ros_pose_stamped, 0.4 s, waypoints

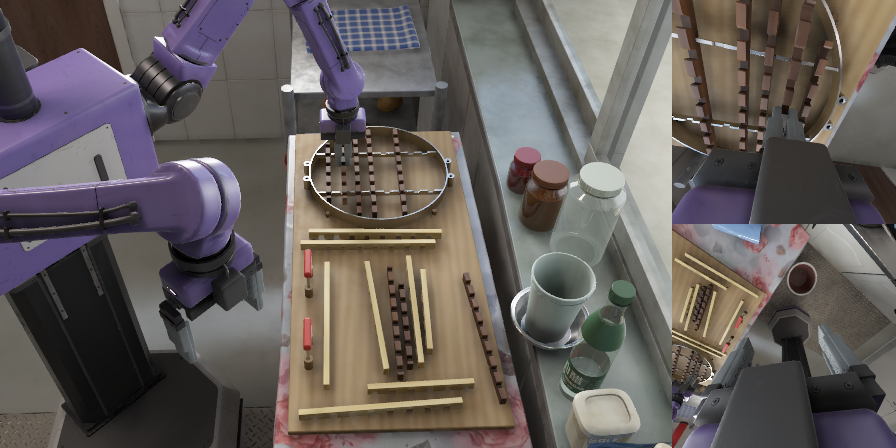R 536 -13 393, 0 0 -100, 0 -100 0, 94. L 189 578 70, 1 0 -100, -71 -70 -1, 9. Base. Camera 971 -264 1074, -48 50 -73, 73 68 -1
right_pose: {position: {x: 0.5357, y: -0.0134, z: 0.3926}, orientation: {x: 1.000, y: -0.001, z: 0.002, w: 0.002}}
right_gripper: {position: 0.0940}
left_pose: {position: {x: 0.1892, y: 0.5784, z: 0.0695}, orientation: {x: -0.922, y: 0.387, z: -0.003, w: 0.003}}
left_gripper: {position: 0.0087}
base: {forward: 0.0000, left: 0.0000, turn_left: 0.000}

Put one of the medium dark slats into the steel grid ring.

right_pose: {position: {x: 0.5391, y: -0.0190, z: 0.3909}, orientation: {x: 1.000, y: -0.001, z: 0.000, w: 0.000}}
left_pose: {position: {x: 0.1928, y: 0.5723, z: 0.0534}, orientation: {x: -0.922, y: 0.387, z: 0.002, w: 0.000}}
left_gripper: {position: 0.0000}
base: {forward: 0.0001, left: -0.0001, turn_left: 0.000}
